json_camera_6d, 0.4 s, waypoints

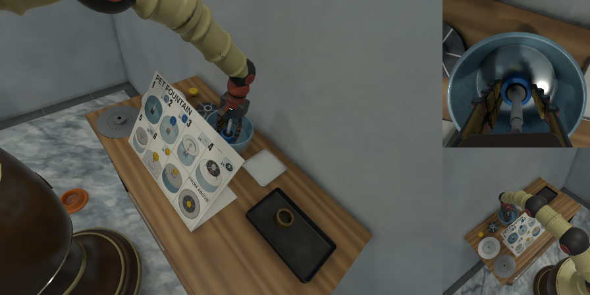R 26 -57 867, -13 61 79, 83 50 -25, 55. Base. Camera 687, 12 -60 -79
{"arm": {"position": [0.026, -0.057, 0.867], "rotation": [0.543, -0.619, 0.567, 0.830, 0.500, -0.249], "gripper": 0.055}, "base": [0.000, 0.000, 0.000]}

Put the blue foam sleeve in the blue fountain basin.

{"arm": {"position": [0.026, -0.057, 0.867], "rotation": [0.542, -0.624, 0.563, 0.831, 0.498, -0.248], "gripper": 0.078}, "base": [0.001, 0.000, 0.000]}
